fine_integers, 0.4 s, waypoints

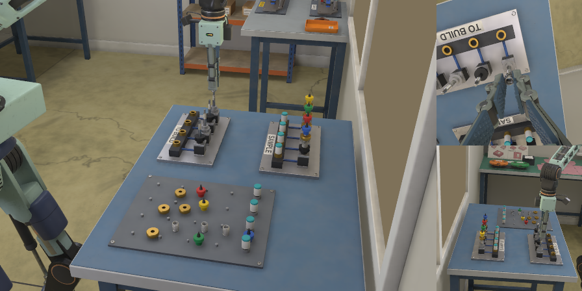R 453 451 130, 0 1 -100, -13 99 1, 14. Base. Camera 863 -750 673, -27 82 -51, 95 31 0
45322,45110,13032,-1973,31317,183,1364,0,0,0

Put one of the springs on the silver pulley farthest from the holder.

45321,45121,10275,-1991,31321,180,946,-31,25,7
